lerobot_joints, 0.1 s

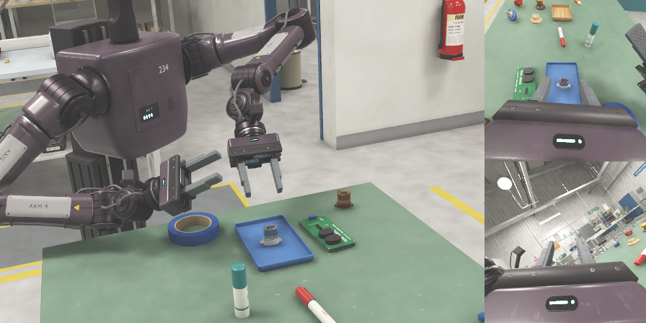R joints -27 55 -14 134 37 12 71, 473 -210 193, 84 30 44, 51 -69 -51, 44. L joints 106 26 -106 115 -34 -27 126, 512 -105 113, 57 -57 -59, -71 -71 0, 56. Torso joints 638. Camera 1151 -1025 620, -56 74 -37, 82 57 -7
{"right_j1.pos": -27.1, "right_j2.pos": 54.8, "right_j3.pos": -14.2, "right_j4.pos": 134.0, "right_j5.pos": 36.8, "right_j6.pos": 12.2, "right_j7.pos": 70.8, "right_grip.pos": 40, "left_j1.pos": 106.0, "left_j2.pos": 25.8, "left_j3.pos": -106.3, "left_j4.pos": 114.9, "left_j5.pos": -34.3, "left_j6.pos": -27.0, "left_j7.pos": 126.3, "left_grip.pos": 51, "t1.pos": 638.3}

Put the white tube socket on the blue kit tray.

{"done": true}
